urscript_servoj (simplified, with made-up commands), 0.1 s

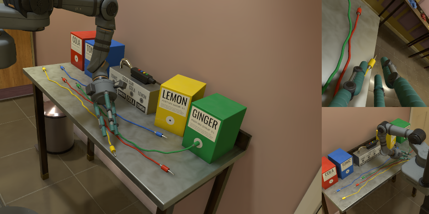R joints 23 -35 88 105 131 -64 120, 386 -248 57, -29 -82 -50, -17 -47 87, 34. Torso joints 905. Camera -81 -893 605, 65 59 -47, 72 -68 15
servoj([0.4019, -0.6026, 1.5297, 1.8245, 2.2938, -1.1108, 2.0966])
rq_move(187)
set_torso([0.905])

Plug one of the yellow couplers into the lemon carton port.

servoj([0.4082, -0.6042, 1.5439, 1.8166, 2.2852, -1.1142, 2.1075])
